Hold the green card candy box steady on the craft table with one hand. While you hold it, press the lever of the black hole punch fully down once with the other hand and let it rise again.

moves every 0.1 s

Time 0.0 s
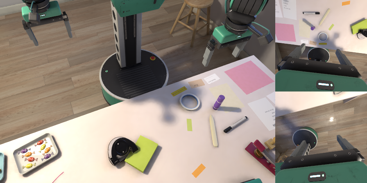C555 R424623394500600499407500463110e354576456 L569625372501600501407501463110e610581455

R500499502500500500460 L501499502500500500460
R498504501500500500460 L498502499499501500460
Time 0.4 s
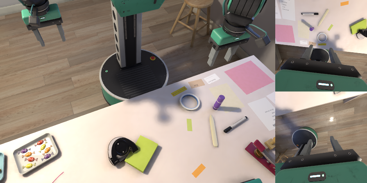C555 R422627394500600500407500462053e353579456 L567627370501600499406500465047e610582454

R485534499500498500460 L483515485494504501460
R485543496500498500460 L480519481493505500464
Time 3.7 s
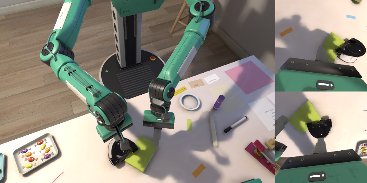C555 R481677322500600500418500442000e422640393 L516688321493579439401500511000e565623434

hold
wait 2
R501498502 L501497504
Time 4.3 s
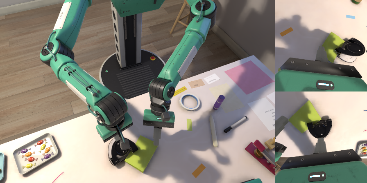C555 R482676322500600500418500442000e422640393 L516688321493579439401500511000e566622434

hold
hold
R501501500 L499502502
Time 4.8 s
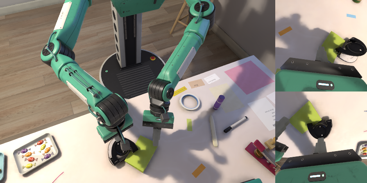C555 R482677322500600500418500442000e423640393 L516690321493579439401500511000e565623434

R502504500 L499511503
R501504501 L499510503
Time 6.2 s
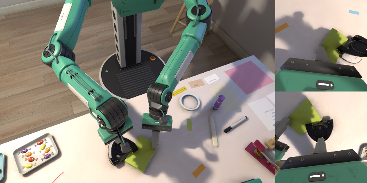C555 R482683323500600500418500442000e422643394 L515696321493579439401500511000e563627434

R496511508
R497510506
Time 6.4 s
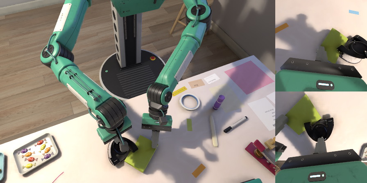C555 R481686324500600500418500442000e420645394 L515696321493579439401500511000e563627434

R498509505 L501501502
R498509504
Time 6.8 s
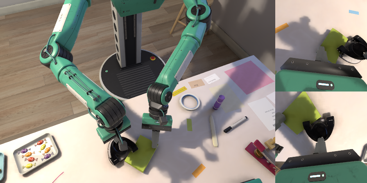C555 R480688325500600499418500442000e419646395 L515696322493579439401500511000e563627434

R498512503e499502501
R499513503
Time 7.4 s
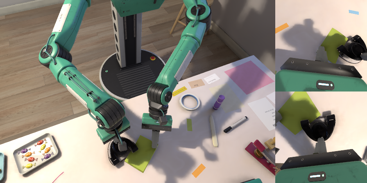C555 R479691326500600499418500443000e418647396 L515696322493578438401500511000e563628434

R500512502
hold
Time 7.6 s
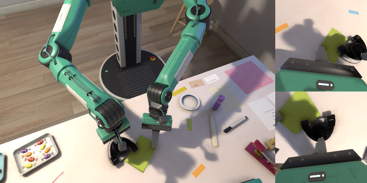C555 R479691326500600499418500443000e418647396 L515696322493578438401500511000e563628434

hold
R500506502
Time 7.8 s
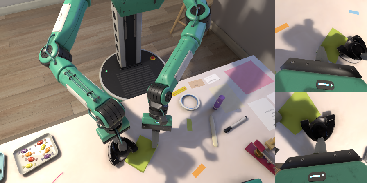C555 R479691326500600499418500443000e418647396 L515696322493578438401500511000e563628434

R500501501 L500501501
R501495500
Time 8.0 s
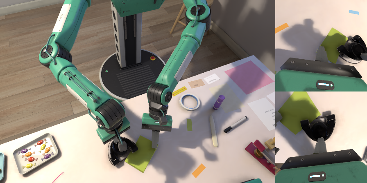C555 R479691326500600500418500442000e418647396 L515696321493579438401500511000e563628434

R503490498 L501500502
R504485496
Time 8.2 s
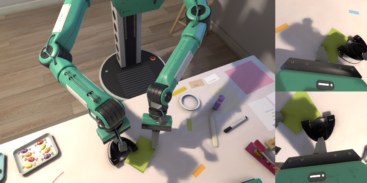C555 R480689325500600500418500443000e418646395 L515696322494579439401500511000e563627434

R506484494
R507485492 L500500502
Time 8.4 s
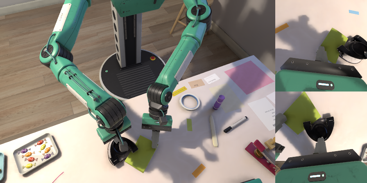C555 R480686324500600500418500443000e420644394 L515696322494579439401500511000e563627434

R507484492
R505484495
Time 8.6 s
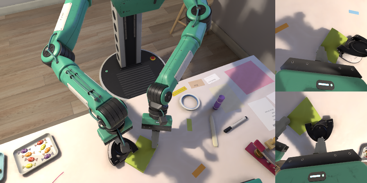C555 R482683322500600500418500442000e423642393 L515696321494579439401500511000e563627434

R503484499 L501499502
R501484500 L501496502
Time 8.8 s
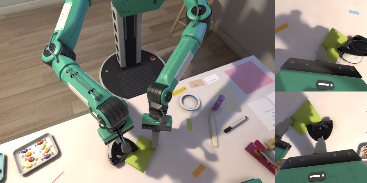C555 R482679321500600500418500442000e424641393 L515695321494579439401500511000e563627434

R500484501 L500491502
R500486501 L500486502
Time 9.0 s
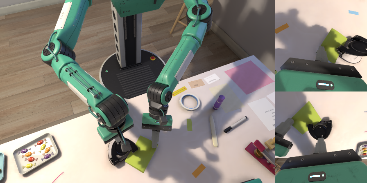C555 R482677321500600500418500442000e424640392 L515694321493579439401500511000e564626434

R501488502 L501484502
L501489502
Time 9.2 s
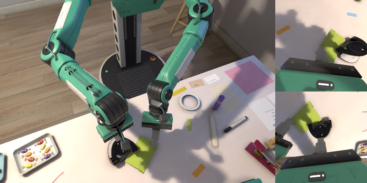C555 R482674321500600500418500442000e424639392 L515691321494579439401500511000e565624434

hold
R500499501
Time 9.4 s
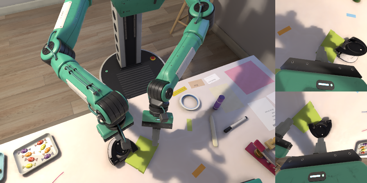C555 R483674321500600500418500442000e424638392 L515690322494579439401500511000e565624434

R500499501
R500497501500500500540 L501497502500500500540
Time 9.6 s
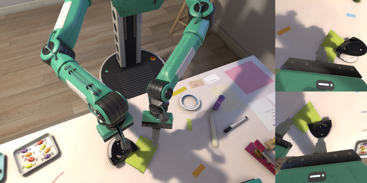C555 R482674321500600500418500442000e424638392 L515690322493579439401500511000e565624434

R497491501500500500540 L504489503500500500540
R493484500500500500540 L508478503500500500540
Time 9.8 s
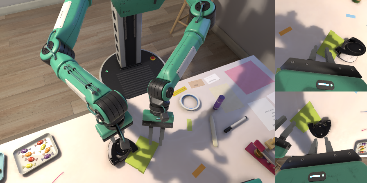C555 R481672321500600500418500442036e424638392 L516688322494579439401500511038e566623434

R489476500500500500540 L512467503500500500540
R487471499499500500540 L514462504500500500540
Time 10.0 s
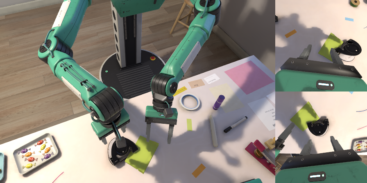C555 R479666321500600500418500442076e422636392 L519680322494579439401500511078e570619434

R487472499499500500540 L514463504500500501540
R489475500500500500526 L513466504500500501524
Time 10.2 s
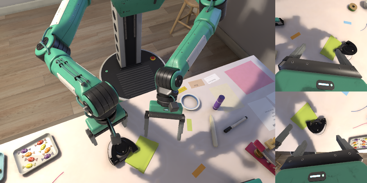C555 R476661320500600500418500442110e421633391 L522673323493579439401500510110e574614434

R492480500e499487498 L509474503
R494486500 L506482502
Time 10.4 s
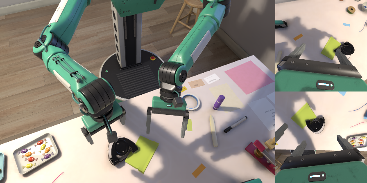C555 R474657320500600500418500442110e420631391 L523668323493579439401499511110e576610435

L504491502
L502496502
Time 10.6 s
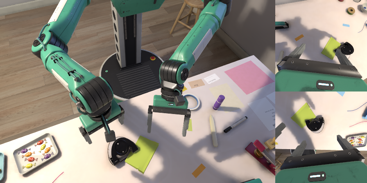C555 R474656320500600500418500442110e419630391 L524667323493579439401500511110e577609435

R501499502
hold
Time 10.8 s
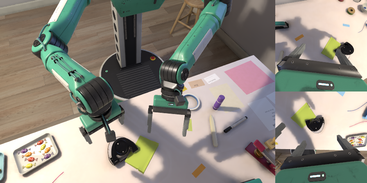C555 R474656320500600500418500442110e419630391 L524667323493579439401500511110e577609435

hold
hold
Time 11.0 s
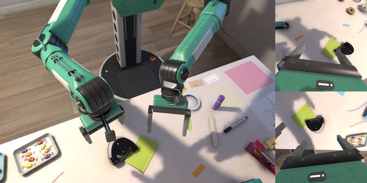C555 R474656320500600500418500442110e419630391 L524667323493579439401500511110e577609435

hold
hold
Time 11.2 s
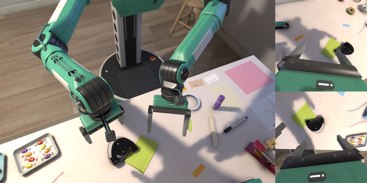C555 R474656320500600500418500442110e419630391 L524667323493579439401500511110e577609435

hold
hold
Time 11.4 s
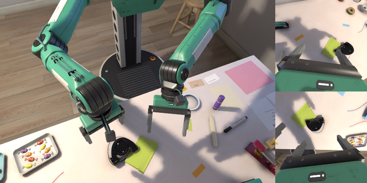C555 R474656320500600500418500442110e419630391 L524667323493579439401500511110e577609435

done
